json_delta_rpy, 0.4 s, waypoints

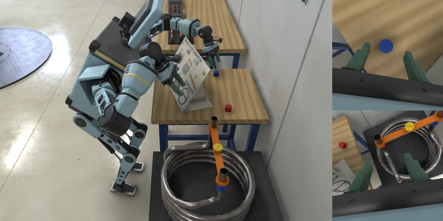R 461 -298 341, 61 -1 -79, -1 -100 0, 63. L 588 382 95, 40 -25 -88, -54 -84 0, 66. Base. Camera 598 -1259 1027, -16 75 -64, 98 19 -2

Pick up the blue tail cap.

{"right": {"position": {"x": -0.1, "y": -0.1, "z": 0.0}}, "left": {"position": {"x": 15.0, "y": -9.6, "z": -76.8}, "rotation": {"roll": 0.0, "pitch": 0.1, "yaw": 0.0}}, "base": {"forward": -0.1, "left": -0.3, "turn_left": 0.0}}
